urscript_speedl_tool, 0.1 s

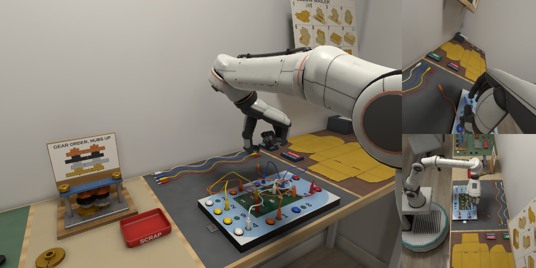R 187 301 713, 1 100 7, 94 -3 34, 9, tips 24 45 154, 25 88 157, 9 62 105, -14 57 94, -30 56 85. Base. Camera 419, -1 31 95, 100 3 0

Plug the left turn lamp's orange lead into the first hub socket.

speedl(in_tool([0.092, 0.038, 0.058, -0.07, 0.44, 0.56]), a=5)
rq_move(239)
set_thumb([0.000, 0.000, 0.000])
set_index([0.000, 0.000, 0.000])
set_middle([0.000, 0.000, 0.000])
set_ring([0.000, 0.000, 0.000])
set_little([0.000, 0.000, 0.000])
set_base([0.000, 0.000, 0.00])
